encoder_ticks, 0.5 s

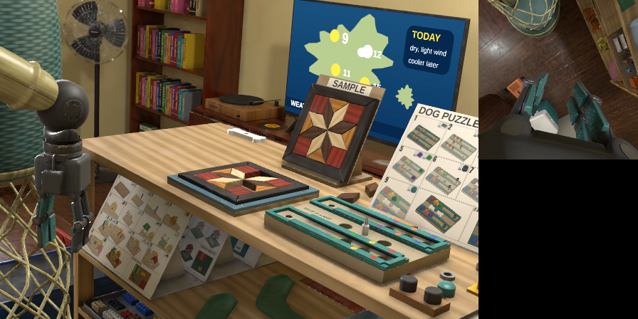R joints 137 59 26 136 -89 -60 -41, 502 -302 1006, 0 0 -100, 96 27 0, 49. Torso joints 746. Base. Camera 1219 -1175 1486, -39 88 -28, 90 43 7
3608,2715,2348,3599,1038,1367,1581,49,746,0,0,2048

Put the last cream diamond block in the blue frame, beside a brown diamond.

3613,2718,2347,3604,1037,1364,1584,49,746,87,0,2055
